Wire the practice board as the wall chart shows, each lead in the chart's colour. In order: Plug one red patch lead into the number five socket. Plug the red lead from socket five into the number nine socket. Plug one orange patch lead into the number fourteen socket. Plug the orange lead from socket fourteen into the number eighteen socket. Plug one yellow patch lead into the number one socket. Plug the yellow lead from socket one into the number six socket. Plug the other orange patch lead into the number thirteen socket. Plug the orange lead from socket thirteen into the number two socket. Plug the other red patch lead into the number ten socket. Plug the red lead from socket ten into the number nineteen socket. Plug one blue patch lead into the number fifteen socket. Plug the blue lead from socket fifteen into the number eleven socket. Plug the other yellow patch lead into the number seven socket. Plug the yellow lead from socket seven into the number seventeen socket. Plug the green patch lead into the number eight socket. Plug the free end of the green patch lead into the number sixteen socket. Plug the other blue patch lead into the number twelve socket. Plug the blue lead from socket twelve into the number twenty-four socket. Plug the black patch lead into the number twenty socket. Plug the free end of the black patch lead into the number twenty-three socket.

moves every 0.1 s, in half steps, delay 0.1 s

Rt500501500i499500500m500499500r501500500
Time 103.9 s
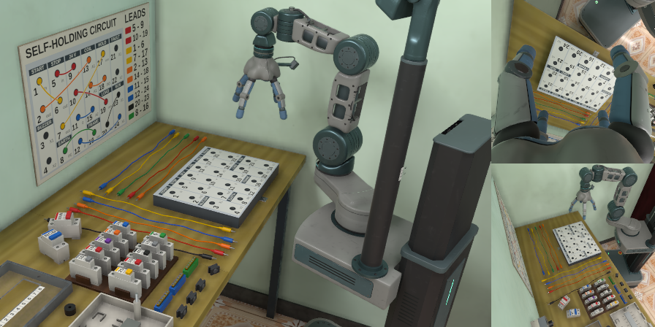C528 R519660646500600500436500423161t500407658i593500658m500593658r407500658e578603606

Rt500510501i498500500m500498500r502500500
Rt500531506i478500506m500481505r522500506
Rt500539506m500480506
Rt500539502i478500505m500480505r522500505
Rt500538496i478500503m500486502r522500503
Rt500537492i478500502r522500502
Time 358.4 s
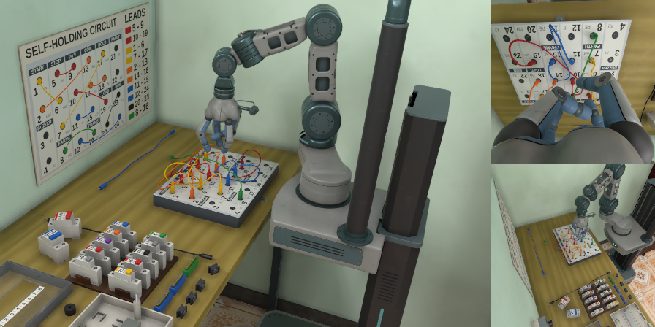C528 R489685629500600499403500475000t500528621i520500658m500545657r480500657e553589622

R442500578502570501500e444518524
R445502576502572501500
R443502576500572500500
R441500575500570500500
R444500578502570501500
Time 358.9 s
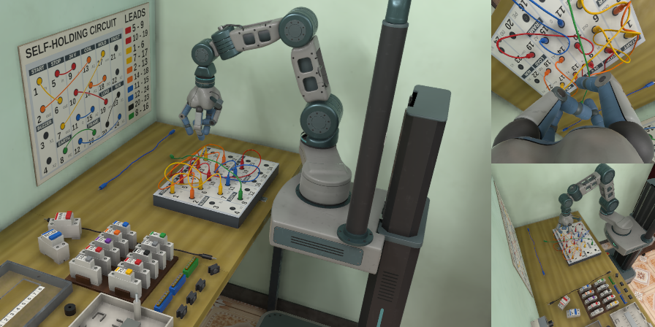C528 R473685650501600499408501540000t500528621i520500658m500545657r480500657e537594629

R444500578501572502500
R442502580501570502500
R438504585502566501500
R436512586502560501500
R437532583502546501500
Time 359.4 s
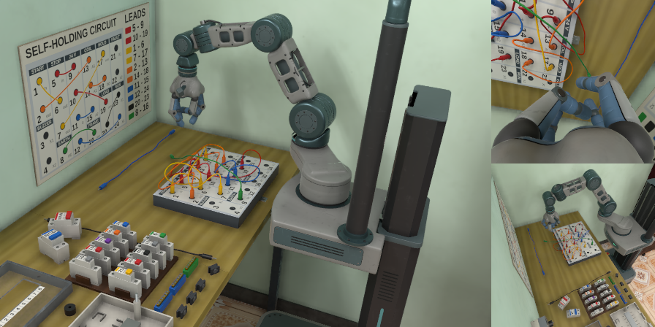C528 R458686672500600499449501586000t500528621i520500658m500545657r480500657e519603639

R443554574502532501500
R455574559502520501500
R468584543501510502500
R479570525501504502500
R489548511
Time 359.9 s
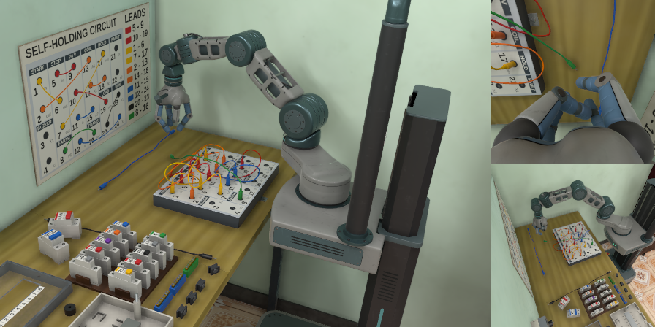C528 R447704687500600499466501594000t500528621i520500658m500545657r480500657e504618649

R495524503e499514504
Re504506501
hold
hold
hold
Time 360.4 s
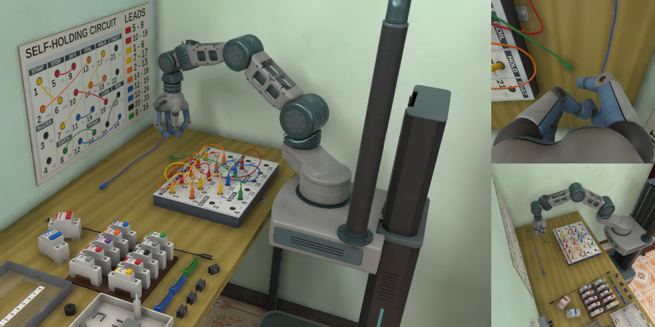C528 R447707687500600500465500594000t500528621i520500658m500545657r480500657e504620649

R501512488498502499500
R505524474494504498500
R506536460491504496500
R507542456491506496500
R507540458490504497500
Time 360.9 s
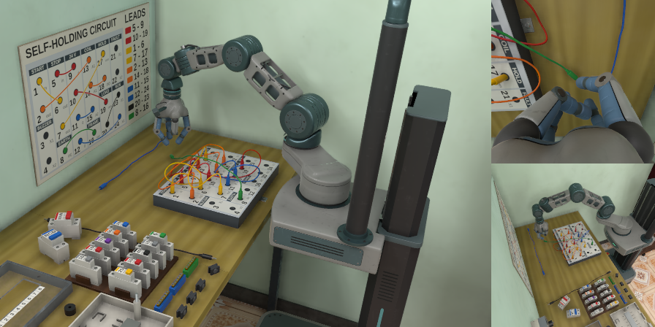C528 R448714680502600494469506595000t500528621i520500658m500545657r480500657e503620649

R506532469492504498500
R504528485
R502528494
R501524498
R500518500
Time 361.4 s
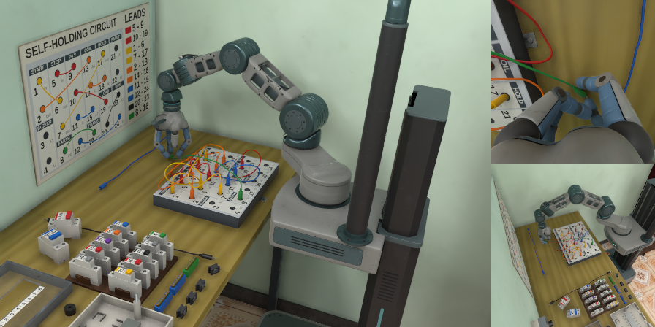C528 R449722676503600491470510595000t500528621i520500658m500545657r480500657e501623649

R500512500
R500506500
hold
R500502500m500501501
R500502500498500499500m500502501
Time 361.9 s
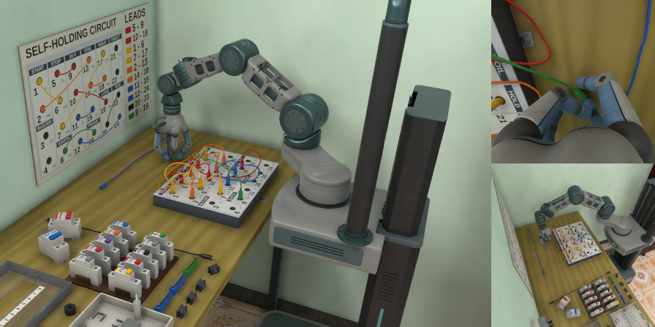C528 R448723676503600491470509595000t500528621i520500658m500545657r480500657e501623649

Rm500503502
hold
Ri492500500m500502501r508500500
Ri487500497m500494500r512500497
Ri487500496m500490499r513500496
Ri487500494m500487498r513500494
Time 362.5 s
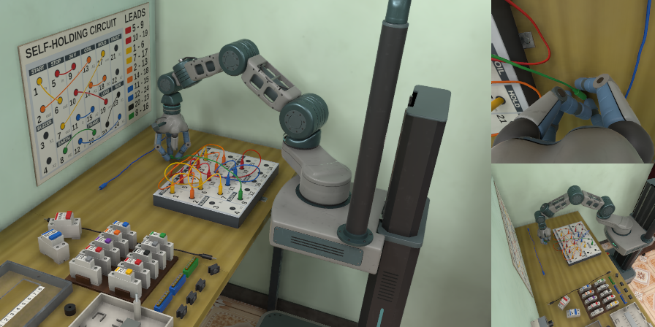C528 R448723676503600491470510595000t500528621i513500657m500544658r487500656e501623649

Ri486500493m500487497r514500493
Ri484500491m500486496r515500493
Rm500485495r514500493
hold
hold
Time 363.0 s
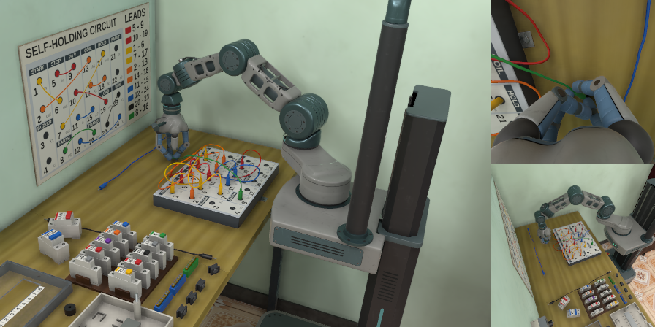C528 R448723676503600491470510595000t500528621i510500656m500542658r490500656e501623649

Rm500484495
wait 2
R502484499
R507462496500498500500
R515430490502492501500m500503501
R523404483502484501500m500516504e545446479
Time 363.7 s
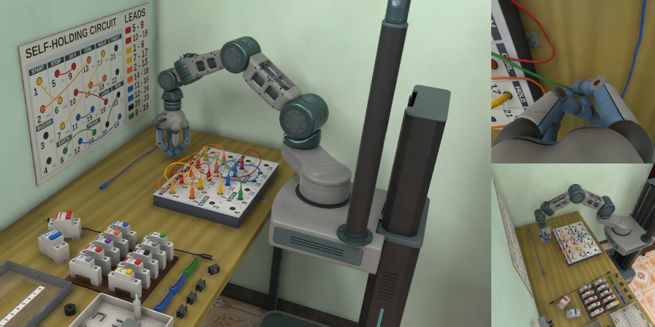C528 R450716675503600491468509594000t500528621i510500656m500532655r490500656e504618648

R533388478502474501500m500520504
R544386474502462501500m500519502
R555404463502450501500m500503500
R566430453502440501500m500494499
R582460447502432501500
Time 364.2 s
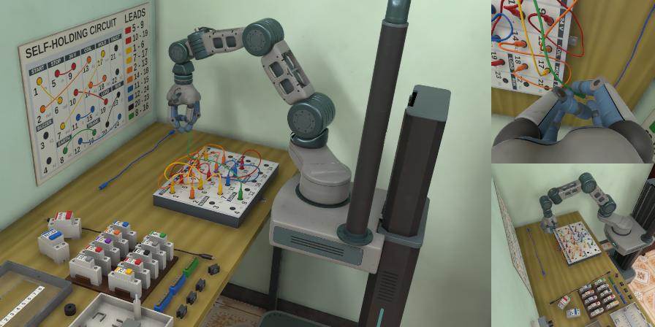C528 R463690666503600496435506576002t500528621i510500656m500549658r490500656e522602639

R593482440502426501500
R600494435502424501500
R602498434500422500500
R602500436499422502500
R600500435499424502500
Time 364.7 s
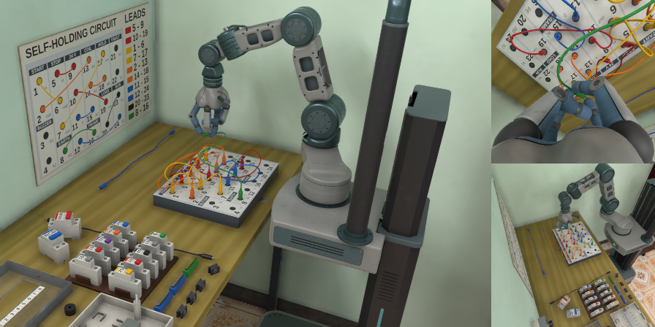C528 R488688650502600500401502517000t500528621i510500656m500543658r489500656e548591627

R602500434499424502500
R600502435498424499500
R592508442498428499500
R580514449498434501500
R557518463498450501500
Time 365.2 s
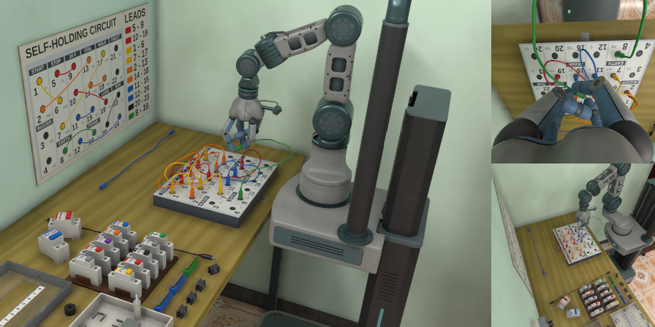C528 R513689634500600501412500452000t500528621i510500656m500543658r489500656e574588619

R535516478498468499500
R515510490499484498500
hold
hold
hold
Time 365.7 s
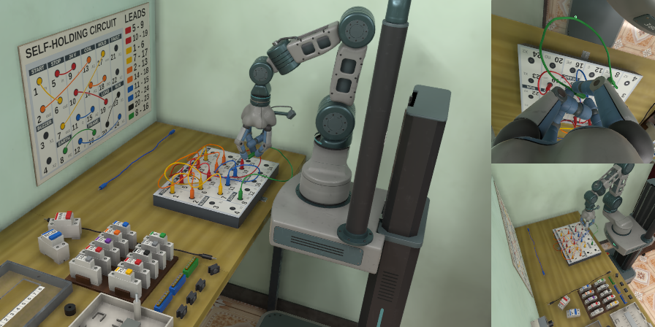C528 R518691631500600500421500439000t500528621i510500656m500543658r489500656e578588619

hold
hold
hold
hold
hold
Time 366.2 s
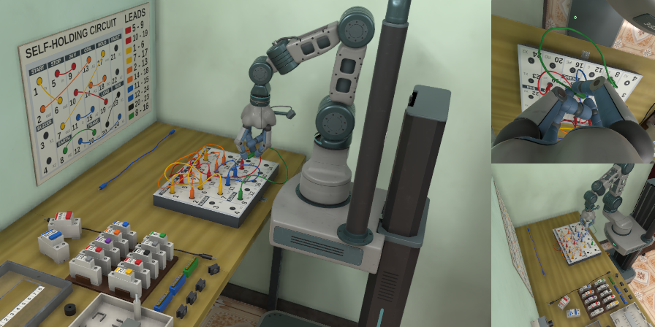C528 R518691631500600500421500439000t500528621i510500656m500543658r489500656e578588619

R500500500501500498500
R503500503510500486500
R507500506522500473500
R509502506532500459500
R510502509538500450500e378506492
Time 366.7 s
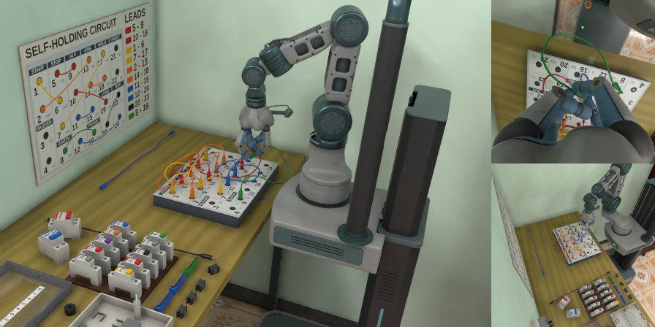C528 R520692633518598513422522441000t500528621i510500656m500543658r489500656e568588620

R512506509541500447500
R514514508538500452500
R509536506527500468500
R507556506515500483500
R509560504
